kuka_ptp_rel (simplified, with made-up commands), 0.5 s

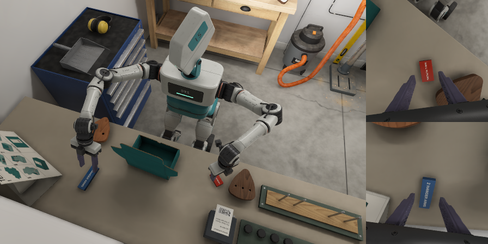R joints 118 32 -115 56 -74 74 -156, 681 -311 75, 38 -1 -92, 6 100 1, 64. L joints 131 43 -122 81 -61 93 -102, 503 301 74, 0 0 -100, -73 68 0, 60. Torso joints 215. Base. Camera 908 228 1151, -50 -15 -85, -33 94 3

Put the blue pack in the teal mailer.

R: PTP_REL {A1 -0.53, A2 -0.44, A3 -0.15, A4 -0.69, A5 -0.40, A6 -0.59, A7 -0.13}
L: PTP_REL {A1 -0.07, A2 -0.08, A3 -0.02, A4 -0.14, A5 0.03, A6 0.00, A7 -0.08}
